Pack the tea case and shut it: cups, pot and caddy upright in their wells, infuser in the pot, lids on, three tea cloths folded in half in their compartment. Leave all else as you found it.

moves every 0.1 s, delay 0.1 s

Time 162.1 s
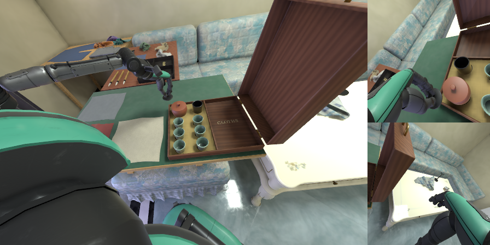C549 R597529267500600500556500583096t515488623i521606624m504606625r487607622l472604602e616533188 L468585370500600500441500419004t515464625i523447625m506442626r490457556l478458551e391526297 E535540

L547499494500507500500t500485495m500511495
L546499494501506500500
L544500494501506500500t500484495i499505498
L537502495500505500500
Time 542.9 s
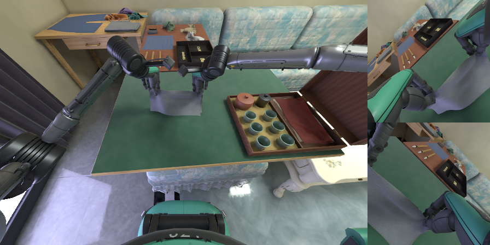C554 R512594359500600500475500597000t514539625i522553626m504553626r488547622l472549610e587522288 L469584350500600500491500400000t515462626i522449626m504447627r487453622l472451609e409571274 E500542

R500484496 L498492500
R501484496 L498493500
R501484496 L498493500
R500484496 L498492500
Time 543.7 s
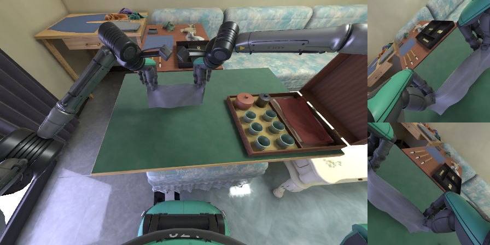C554 R513580356500600500475500597000t514539625i522553626m504553626r488547622l472549610e590515285 L468577351500600500491500400000t515462626i522449626m504447627r487453622l472451609e409568275 E500542

R501487497 L499493500
R500493498 L499496499
hold
R500499500 L499499500
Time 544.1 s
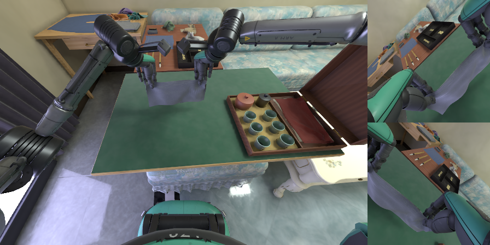C554 R513575355501600500475500597000t514539625i522553626m504553626r488547622l472549610e591513284 L467575351500600500491500400000t515462626i522449626m504447627r487453622l472451609e409567276 E500542

hold
hold
hold
hold
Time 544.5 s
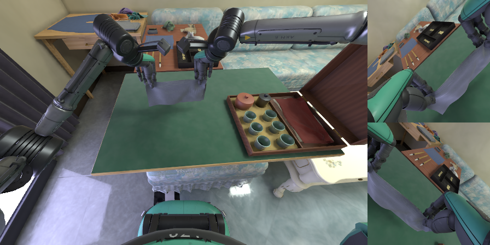C554 R513575354501600500475500597000t514539625i522553626m504553626r488547622l472549610e591513284 L467575351500600500491500400000t515462626i522449626m504447627r487453622l472451609e409567276 E500542

L499500499
hold
hold
hold
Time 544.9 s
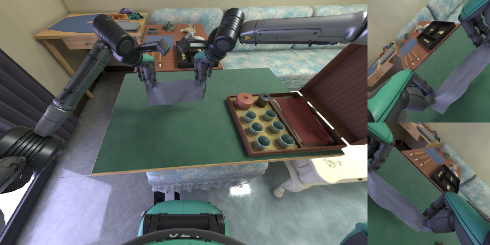C554 R513575354501600500475500597000t514539625i522553626m504553626r488547622l472549610e591513284 L467575350500600500491500400000t515462626i522449626m504447627r487453622l472451609e409567276 E500542

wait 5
R495497493500502501500 L495497500500507500500
R490495486500504501500 L490494499500513500500
R485492482501507500500 L486492499500514500500
R483492480500510500500 L485492499500513500500
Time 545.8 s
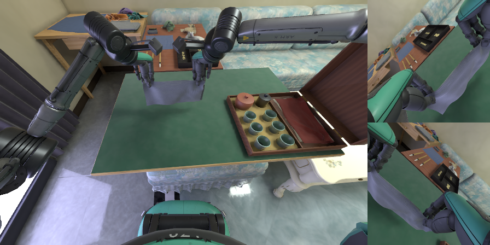C554 R510574351500600500479500598000t514539625i522553626m504553626r488547622l472549610e590512284 L464573350499600500479500402000t515462626i522449626m504447627r487453622l472451609e406567275 E500542

R483492480500512500500 L485492499500513499500
R483492480500513500500 L486492499500513499500
R482491480499513500500 L487492499500512500500
R481491480499512500500 L487492499500512500500
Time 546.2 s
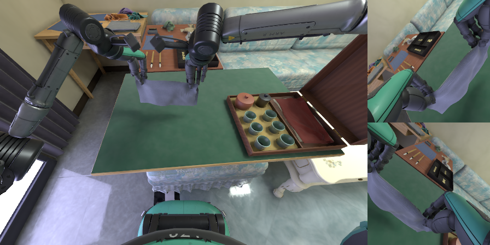C554 R504571343500600501495499600000t514539625i522553626m504553626r488547622l472549610e585509286 L459570350500600500463500407000t515462626i522449626m504447627r487453622l472451609e402565272 E500542

R480492480500512500500 L487492499500513500500
R480492480500512500500 L487492499500513500500
R480492480499512500500 L488492498500512500500
R480492481499513500500 L488492498500512500500
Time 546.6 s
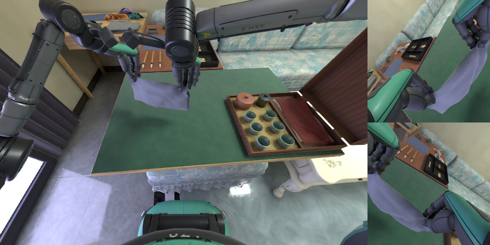C554 R495567334500600500515500599000t514539625i522553626m504553626r488547622l472549610e576505288 L453567349500600500444500417000t515462626i522449626m504447627r487453622l472451609e399563271 E500542

R480492481500513500500 L489491498500512500500
R480491481500512500500 L489491498500512500500
R479492481500512500500 L490492497500513500500
R478492482500512500500 L490492497500513500500
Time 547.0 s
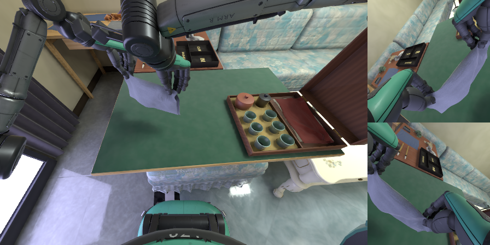C554 R486564325500600500534500594000t514539625i522553626m504553626r488547622l472549610e564502290 L448563349500600500430500429000t515462626i522449626m504447627r487453622l472451609e397561271 E500542

R478492482499512499500e467493498 L490492497500512500500
R478491482499513500500 L490492497499512500500
R478491482500513500500 L491492497499512500500
R478492483500512500500 L492491497500512500500
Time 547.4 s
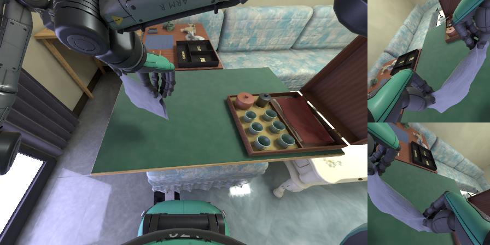C555 R477560317500600500551500586000t514539625i522553626m504553626r488547622l472549610e551499289 L444560347500600500418500443000t515462626i522449626m504447627r487453622l472451609e397558271 E500542

R477492483500512500500 L492492496500513500500
R477492484500512500500 L492492495500513500500
R480493486500510500500 L493493496500510500500
R484495489500508500500 L495495497500508500500
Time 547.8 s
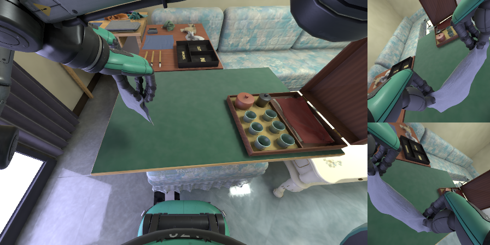C555 R467557310501600500565499576000t514539625i522553626m504553626r488547622l472549610e537498287 L440556345501600500409501459000t515462626i522449626m504447627r487453622l472451609e397556273 E500542

R491497493500505501500 L498496498
hold
L500500500500500501500
L500500500
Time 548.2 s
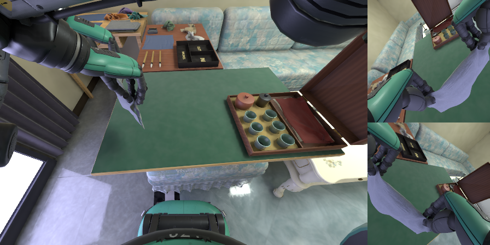C555 R464556308500600500570500572000t514539625i522553626m504553626r488547622l472549610e531499285 L439555345500600500407500464000t515462626i522449626m504447627r487453622l472451609e397555274 E500542

hold
hold
B500499499
B499490489
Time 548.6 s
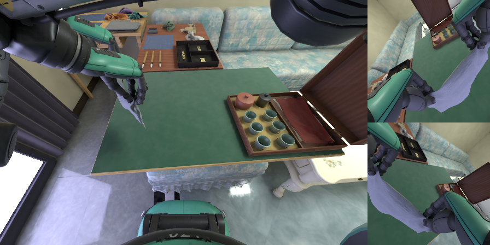C555 R464556308500600500570500572000t514539625i522553626m504553626r488547622l472549610e531499285 L439555345500600500407500464000t515462626i522449626m504447627r487453622l472451609e397555274 E500542

B497476474
B494462459
B492453449
B492450446
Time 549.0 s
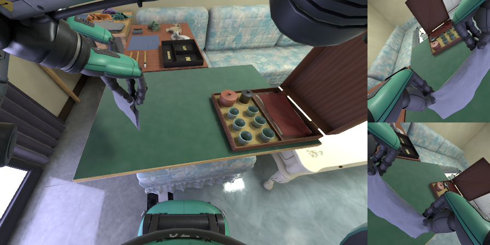C555 R464556308500600500570500572000t514539625i522553626m504553626r488547622l472549610e528499285 L439556345500600500407500464000t515462626i522449626m504447627r487453622l472451609e394555272 E500542

R501499498500500500500 B493455451
R497500499 B494466462
B496480477
B500491490
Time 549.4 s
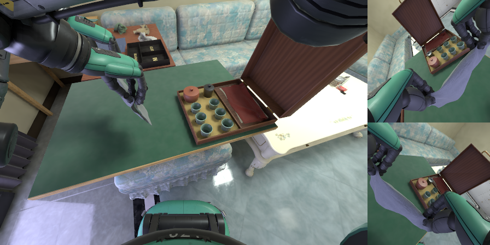C555 R464556308499600500570500572000t514539625i522552626m504553626r488547622l472549610e528499285 L439555345499600500407499464000t515462626i522449626m504447627r487453622l472451609e394555273 E500542

B506489489
B513478478
R505500503 B518463465
B522453456
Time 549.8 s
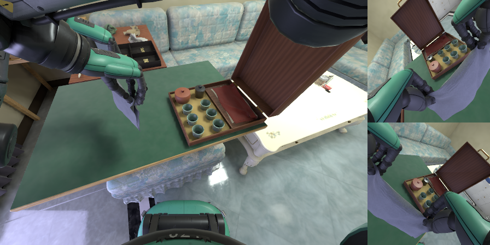C554 R465556308501600501570499572000t514539625i522552626m504553626r488547622l472549610e531499285 L439556345501600501407501464000t515462626i522449626m504447627r487453622l472451609e397555272 E500542

B525446450
B525446449
B523449452
B520456457
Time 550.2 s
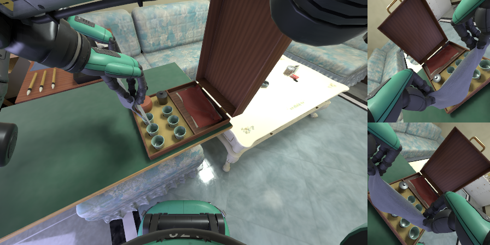C555 R464556308500600500570500572000t514539625i522552626m504553626r488547622l472549610e527499283 L439555345500600500407500464000t515462626i522449626m504447627r487453622l472451609e393555270 E500542

B517465466
B511477478
B505490490
hold
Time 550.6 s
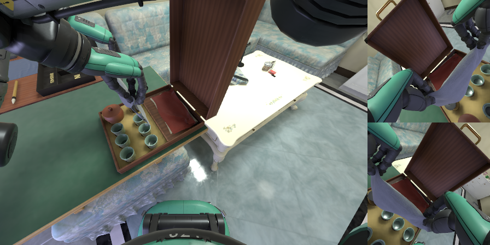C555 R464556308499600500570501572000t514539625i522552626m504553626r488547622l472549610e529499284 L439555345499600500407499464000t515462626i522449626m504447627r487453622l472451609e395554273 E500542

hold
hold
hold
hold
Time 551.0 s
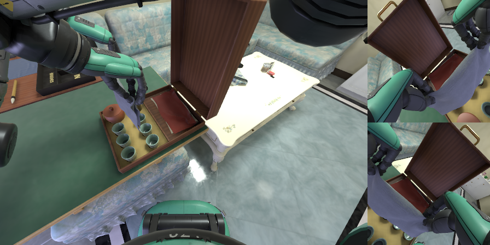C554 R464556308500600500570500572000t514539625i522552626m504553626r488547622l472549610e532499285 L439555345500600500407500464000t515462626i522449626m504447627r487453622l472451609e398555274 E500542

hold
hold
hold
hold
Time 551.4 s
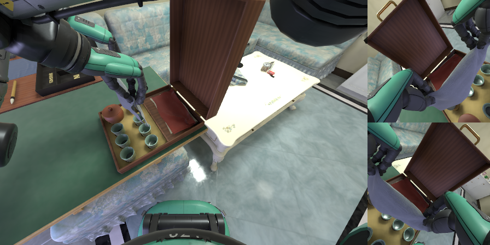C555 R464556308500600500570500572000t514539625i522552626m504553626r488547622l472549610e531499285 L439555345500600500407500464000t515462626i522449626m504447627r487453622l472451609e397555274 E500542

hold
hold
hold
hold
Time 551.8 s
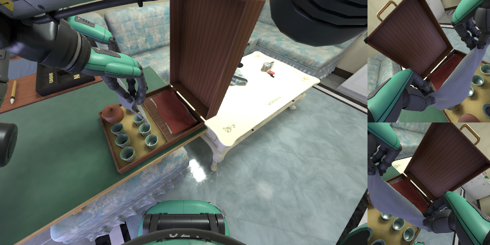C555 R464556308500600500570500572000t514539625i522552626m504553626r488547622l472549610e531499285 L439555345500600500407500464000t515462626i522449626m504447627r487453622l472451609e397555274 E500542

hold
hold
hold
hold
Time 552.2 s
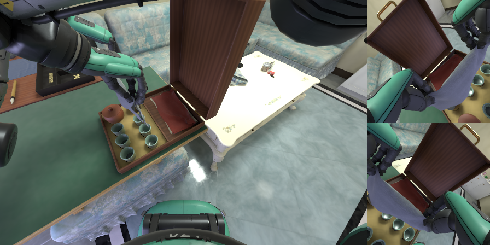C555 R464556308500600500570500572000t514539625i522552626m504553626r488547622l472549610e531499285 L439555345500600500407500464000t515462626i522449626m504447627r487453622l472451609e397555274 E500542

hold
hold
hold
hold
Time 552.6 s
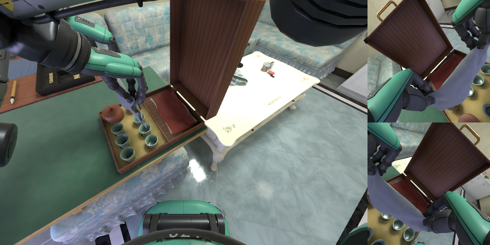C555 R464556308500600500570500572000t514539625i522552626m504553626r488547622l472549610e531499285 L439555345500600500407500464000t515462626i522449626m504447627r487453622l472451609e397555274 E500542

hold
hold
hold
hold
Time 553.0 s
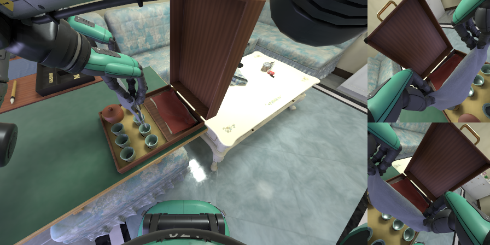C555 R464556308500600500570500572000t514539625i522552626m504553626r488547622l472549610e531499285 L439555345500600500407500464000t515462626i522449626m504447627r487453622l472451609e397555274 E500542

hold
hold
hold
hold
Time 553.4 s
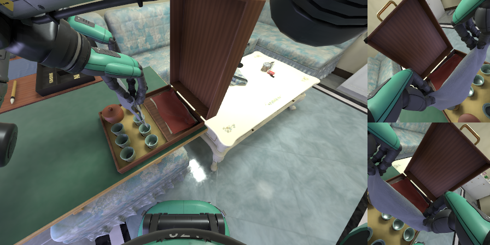C555 R464556308500600500570500572000t514539625i522552626m504553626r488547622l472549610e531499285 L439555345500600500407500464000t515462626i522449626m504447627r487453622l472451609e397555274 E500542

hold
R504503502 L504503502
R508507504 L509506504
R511509505 L512508506
R512509506 L513508507
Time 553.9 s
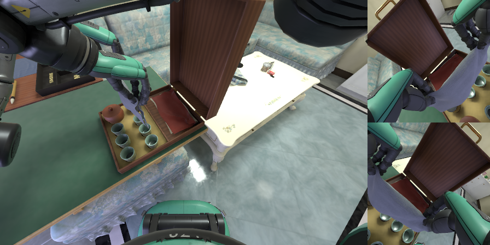C555 R466558309500600500570500572000t514539625i522552626m504553626r488547622l472549610e533499286 L441557346500600500407500464000t515462626i522449626m504447627r487453622l472451609e398555275 E500542

R513509506 L513508507
R513509506 L513508506
R512510506e512509507 L512509506
R511511505500499500500e513514509 L511510506
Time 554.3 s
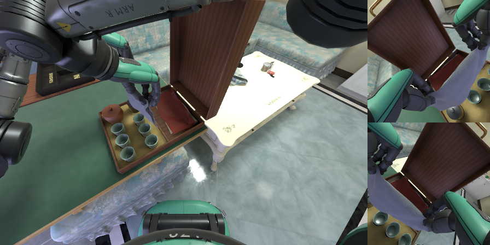C555 R471561312500600500570500572000t514539625i522552626m504553626r488547622l472549610e538500288 L446560349500600500407500464000t515462626i522449626m504447627r487453622l472451609e401556276 E500542

R510512504e510514508 L511511506
R508512504 L509511505
R506512503 L507512503
R504510502e504510504 L505510502e502502500
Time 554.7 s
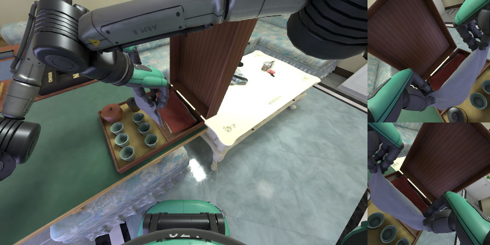C555 R476566314500600500569500572000t514539625i522552626m504553626r488547622l472549610e542505290 L451565351500600500407500464000t515462626i522449626m504447627r487453622l472451609e404558277 E500542

R503511501e503514505 L503511501e501503497
R502512500e501515505 L501511501
R501512500 L501512500
R501512500 L501513500
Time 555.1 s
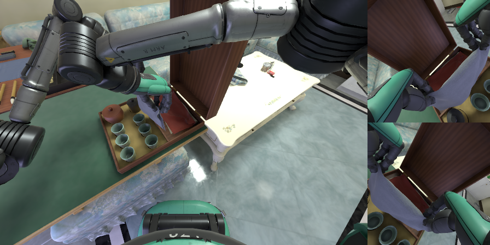C555 R477572314500600500569500572000t514539625i522552626m504553626r488547622l472549610e543511293 L452571352500600500407500464000t515462626i522449626m504447627r487453622l472451609e404560277 E500542

R501512500 L500512500
R501512500e500512503 L501511500
R501512501 L501511501
R502511502 L502511501
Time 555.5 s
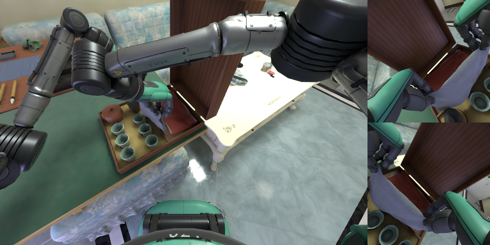C555 R477577315500600500569500572000t514539625i522552626m504553626r488547622l472549610e544514294 L452575352500600500407500464000t515462626i522449626m504447627r487453622l472451609e404562276 E500542

R505510503 L505510502500500499500
R507508504500500499500 L507508504
R508506505 L508507505501500499500
R509505505501500499500e503493499 L509505505501500499500
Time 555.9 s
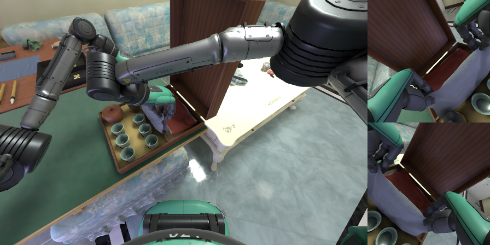C555 R479582316501600500569499572000t514539625i522552626m504553626r488547622l472549610e545517295 L455580354501600500407501464000t515462626i522449626m504447627r487453622l472451609e405564275 E500542

R509505505501500499500e503492499 L510505505501500499500
R509504506501500499500e504493499 L509505506501500499500
R509505506501500499500e504498500 L509506506501500499500
R509505506501500499500e504499500 L509505506501500499500
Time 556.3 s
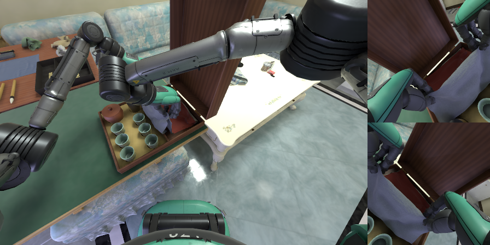C555 R483583318502600501569498572000t514539625i522552626m504553626r488547622l472549610e547514294 L458582356502600501407502464000t515462626i522449626m504447627r487453622l472451609e408565277 E500542

R508508504 L508507505501500498500
R508508504501500499500 L508507504501500498500
R508508505501500498500 L508507504502500498500
R508507505501500498500 L507507505502500498500
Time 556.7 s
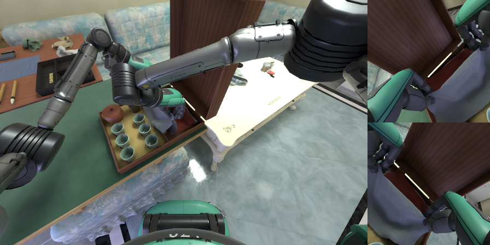C555 R487587321504600503569495572000t514539625i522552626m504553626r488547622l472549610e549515295 L462586359505600503407505464000t515462626i522449626m504447627r487453622l472451609e410566278 E500542

R507507504 L507508505501500498500
R507508504501500499500 L508508504501500498500
R508508505501500498500 L508508504502500498500
R508507505501500498500 L507508504502500498500
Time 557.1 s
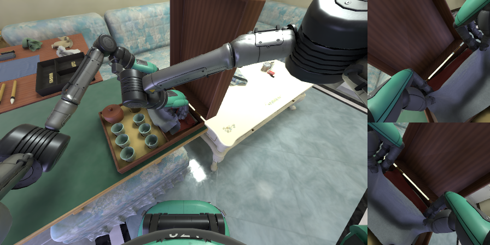C555 R490591323506600504569493572000t514539625i522552626m504553626r488547622l472549610e550516295 L466589361508600505407509464000t515462626i522449626m504447627r487453622l472451609e413568278 E500542

R507508504 L507508504501500498500
R507508504501500499500 L508507505501500498500
R508508505 L508508505501500498500
R508507504501500498500 L507507504502500498500
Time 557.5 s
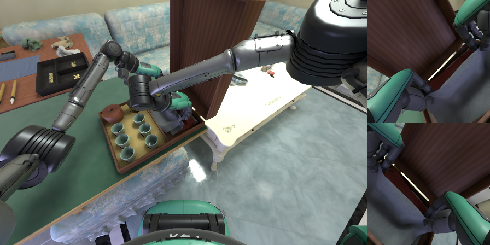C555 R493594325508600505569491572000t514539625i522552626m504553626r488547622l472549610e551517295 L468592363510599506407512464000t515462626i522449626m504447627r487453622l472451609e415569278 E500542

R504504502 L504504502
hold
R500499500 L500500500
hold
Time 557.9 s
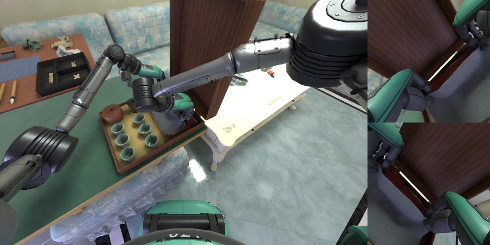C555 R495596326509599506568489572000t514539625i522552626m504553626r488547622l472549610e551518295 L470594364512599508407514465000t515462626i522449626m504447627r487453622l472451609e416570278 E500542

hold
hold
R503502502501500500500 L503502501
R506505504501500499500 L506504503501500499500
R508507504501500499500 L508506505501500498500
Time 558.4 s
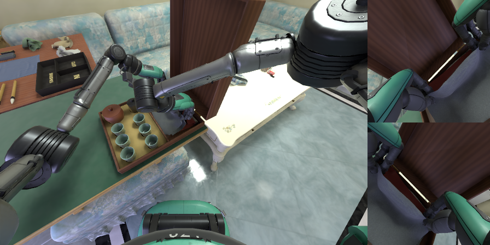C555 R496596327510599507568489572000t514539625i522552626m504553626r488547622l472549610e552518295 L471595365512599508408514465000t515462626i522449626m504447627r487453622l472451609e417570278 E500542

R508506504501500499500 L507506505501500498500
R507506505501500498500 L507506504501500498500
R508506505 L508506504502500498500
R508506505501500499500 L508507505502500498500
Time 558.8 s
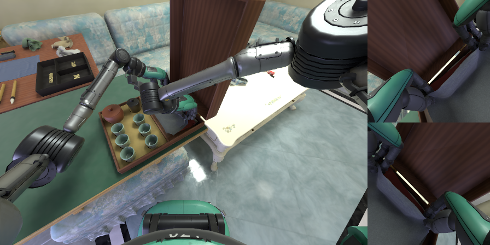C555 R499599329512599508568486572000t514539625i522552626m504553626r488547622l472549610e553519295 L474598367515598510408518465000t515462626i522449626m504447627r487453622l472451609e419571279 E500542

R508506505501500499500 L508506505501500498500
R508506504501500498500 L507505504501500498500
R507506504 L506505504502499498500
R504503502501500499500
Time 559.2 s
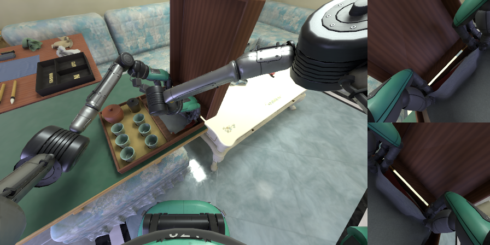C555 R502602331514599509568484572000t514539625i522552626m504553626r488547622l472549610e554520296 L478601369518598512409521465000t515462626i522449626m504447627r487453622l472451609e422572279 E500542

hold
L500499500
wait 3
L501499500
hold
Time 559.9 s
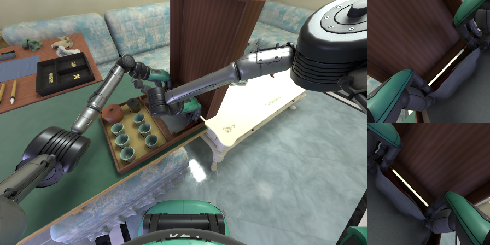C555 R503602332514598510568483572000t514539625i522552626m504553626r488547622l472549610e554520296 L478601370519597513409522465000t515462626i522449626m504447627r487453622l472451609e422572279 E500542

hold
R500500500
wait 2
R499501500 L500501499
R499502499 L499503499
R500503499 L499504499
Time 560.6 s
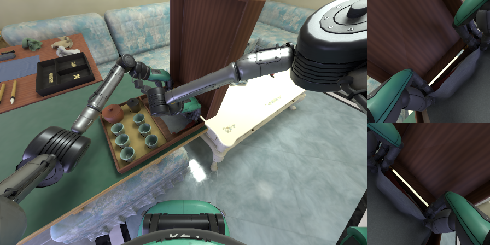C555 R503603332514598510568483572000t514539625i522552626m504553626r488547622l472549610e554520296 L479602370519597513409522465000t515462626i522449626m504447627r487453622l472451609e423573279 E500542

R500502500 Li498512495
R500501500t503513495i498492497m500497498r499504500l500504500 L500501500t502485494i499506497m500503497r500496500l499496500
Rt502499498i499506500m500506499r499512501l499512501 Lt501499498i500492501m500495498r500489501l499490501
Rt502490499i499512499m500512499r500515501l499519501 Lt501509499i500488500m500488499r500486500l500484500
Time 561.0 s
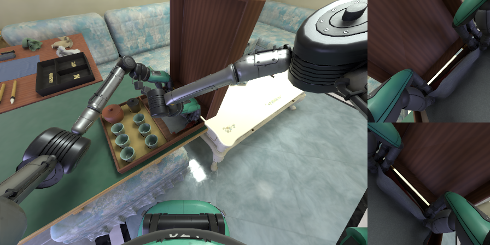C555 R503604332514598510568483572000t513539625i522552626m504553626r487548622l472550609e553521296 L478603370519597513409522465000t514462625i521448626m504446627r487452622l472450609e423573279 E500542

Rt502488500i500515500m500512500r501510499l500513500 Lt501511499i500485500m500489499r501489500l500487500
Ri500510499m500508500r501509499l501507499 Li500491499r500492499l501493499
Ri500503500l501502499 Li500497499r500494499l501495500
Rt500499500r500504500 Lt500501500
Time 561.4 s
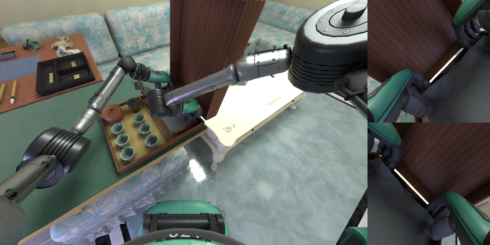C555 R503604332514598510568483572021t515529624i521566626m504565625r488562621l472566610e553521296 L478603370519597513409522465021t515471624i521434626m504435625r488438622l472435609e423573279 E500542

Lr500498500l500498500
Rm500499500
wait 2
R500496500 L500496500
R500492500 L500492500
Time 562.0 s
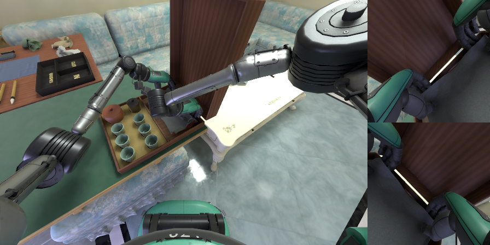C555 R503604332514598510568483572022t515528624i521565626m504565625r488566621l472567609e553521296 L478603370519597513409522465022t515472624i521435625m504434625r487434621l472432609e423573279 E500542

R501490500 L500490500
R501490500 L500490500
R500490500 L500490500
R499490499 L500490499
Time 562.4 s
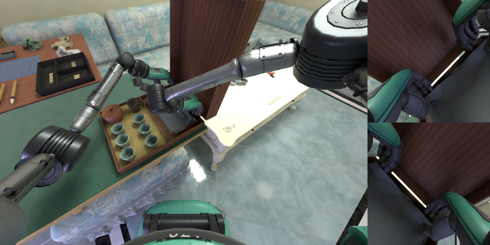C555 R503600332514598510568483572022t515528624i521565626m504565625r488566621l472567609e554519296 L478599370519597513409522465022t515472624i521435625m504434625r487434621l472432609e422572279 E500542

R498489498500501501500 L498489498499500501500
R497487497499501502500t500498500i500502500m500503500r500502500l500503500 L496487498498500502500t500504500i500496500m500497500r500496500l500496500
R494484495498501503500t500492500i500508500m500508500r500508500l500509500 L493484496497500503500t500509500i500491500m500491500r500491500l500490500
R491482493498501503500t500489500i500511500m500511500r500511500l500511500 L490482495497499504500t500511500i500489500m500489500r500489500l500489500
